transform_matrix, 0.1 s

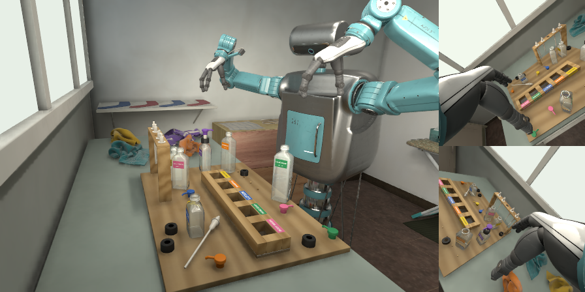R 396 -279 350, -3 13 -99, 98 20 0, 96, tips 15 -12 123, 21 106 124, 4 106 125. L 413 302 387, -2 -13 -99, -98 20 0, 96, tips 15 12 123, 21 -106 124, 4 -106 125. Base. Camera 1005 790 447, -49 -83 -28, -86 50 2
right matrix: -0.199 0.980 -0.027 0.396 0.970 0.201 0.134 -0.279 0.136 0.001 -0.991 0.350; gripper: 0.096; thumb: 0.015 -0.012 0.123; index: 0.021 0.106 0.124; middle: 0.004 0.106 0.125
left matrix: -0.200 -0.980 -0.022 0.413 -0.971 0.201 -0.129 0.302 0.131 -0.004 -0.991 0.387; gripper: 0.096; thumb: 0.015 0.012 0.123; index: 0.021 -0.106 0.124; middle: 0.004 -0.106 0.125
base: 0.000 0.000 0.000

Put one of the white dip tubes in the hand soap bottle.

right matrix: -0.264 0.963 -0.051 0.393 0.948 0.269 0.173 -0.320 0.180 -0.003 -0.984 0.328
left matrix: -0.265 -0.963 -0.044 0.399 -0.948 0.268 -0.171 0.327 0.177 -0.003 -0.984 0.344
